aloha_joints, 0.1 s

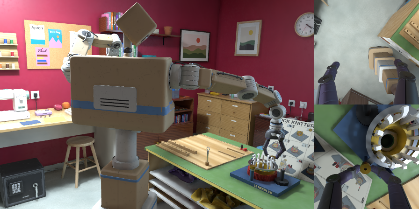R joints 78 59 -118 27 -63 31 -33, 311 -686 881, 1 0 -100, -18 98 0, 20, tips 0 -21 145, 0 15 146. L joints 129 20 -125 73 -83 39 -136, 454 279 1163, 0 0 -100, 0 -100 0, 126, tips 0 75 146, 0 -74 147. Torso joints 579. Base. Camera -1069 -448 1380, 95 26 -19, 27 -96 2
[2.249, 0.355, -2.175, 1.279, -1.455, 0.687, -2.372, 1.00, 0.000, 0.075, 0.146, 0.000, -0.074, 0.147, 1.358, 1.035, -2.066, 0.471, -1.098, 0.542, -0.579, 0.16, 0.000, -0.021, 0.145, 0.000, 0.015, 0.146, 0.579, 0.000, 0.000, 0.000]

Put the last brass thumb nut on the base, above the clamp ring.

[2.249, 0.356, -2.175, 1.280, -1.456, 0.687, -2.372, 1.00, 0.000, 0.075, 0.146, 0.000, -0.074, 0.147, 1.358, 1.039, -2.060, 0.477, -1.099, 0.534, -0.579, 0.04, 0.000, -0.006, 0.139, 0.000, -0.005, 0.137, 0.579, 0.000, 0.000, 0.000]
